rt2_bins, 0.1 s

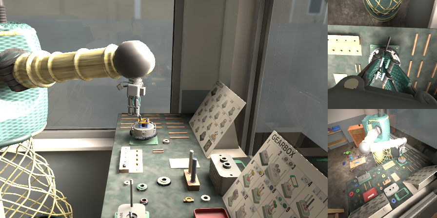R 540 -252 150, -5 1 -100, 68 74 -3, 4. Base. Camera -70 -1436 640, 52 79 -33, 84 -54 3

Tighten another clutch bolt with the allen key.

0 130 129 128 128 128 113 255 128 128 128
